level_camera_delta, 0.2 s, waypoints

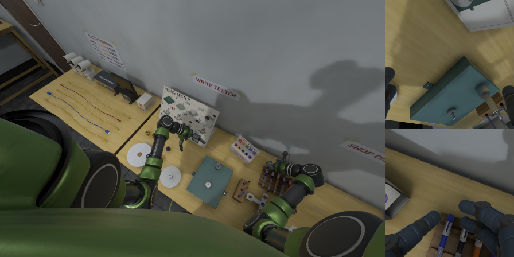R 487 853 253, 16 86 48, 99 -12 -11, 22, tips 0 -20 145, 12 19 147, -12 19 147. L -3 832 357, 35 90 -25, 94 -31 16, 126, tips 0 75 145, 12 -74 147, -12 -74 147. Base. Camera 977, 0 87 50, 100 0 0

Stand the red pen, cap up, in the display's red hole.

R524515483484513505499t500500500i500499500m500501500 L500500501500500500500t500500500m500500500 B500500500
